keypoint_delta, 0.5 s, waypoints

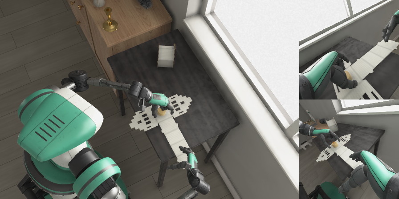R 144 1571 428, -70 64 32, 53 17 83, 96, tips 15 -12 123, 21 106 124, 4 106 125, -13 107 121, -28 104 102. L 94 1599 658, 18 94 -29, -98 14 -15, 46, tips 15 -5 124, 15 -88 125, 6 -44 74, -10 -40 66, -21 -39 59. Base. Camera 2450, 1 91 42, 100 -2 0

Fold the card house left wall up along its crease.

R500500500t499501500i500500500m500500500r500500500l500500500 L520498401495514603503509561t500500500i500500500m500500500r500500499l501500500 B499500500
